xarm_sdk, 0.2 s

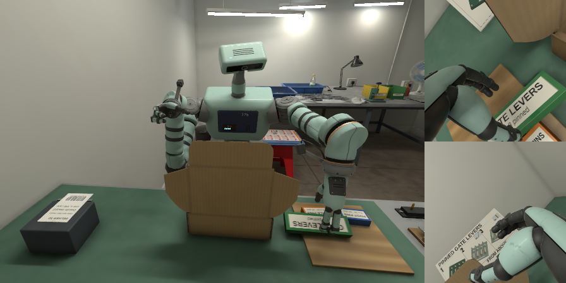R 603 -169 299, 70 71 0, 71 -70 0, 60, tips 13 3 105, 18 75 106, 3 75 105. L 698 211 81, -39 0 -92, -92 3 39, 62, tips 13 -2 105, 18 -77 106, 3 -77 106. Base. Camera 1143 -4 449, -92 -11 -38, -11 99 -1
right.set_servo_cartesian([603.3, -169.0, 298.8, -47.9, -89.6, -86.8])
right.set_gripper_position(629)
right.move_thumb(12.9, 3.2, 104.9)
right.move_index(17.7, 75.5, 105.7)
right.move_middle(3.5, 75.5, 105.3)
left.set_servo_cartesian([698.0, 210.9, 81.3, 157.2, -0.7, -91.4])
left.set_gripper_position(656)
left.move_thumb(12.8, -1.7, 104.6)
left.move_index(18.2, -76.5, 105.9)
left.move_middle(3.5, -76.5, 105.5)
base.move(0.0, 0.0, 0.0)

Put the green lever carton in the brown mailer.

right.set_servo_cartesian([603.1, -169.1, 299.0, -33.6, -89.8, -101.2])
right.set_gripper_position(626)
right.move_thumb(12.8, 3.9, 104.6)
right.move_index(17.7, 76.2, 105.6)
left.set_servo_cartesian([701.5, 212.5, 79.5, 156.6, -0.4, -91.6])
left.move_thumb(12.9, -2.4, 104.6)
left.move_index(18.2, -76.7, 105.9)
left.move_middle(3.5, -76.7, 105.5)
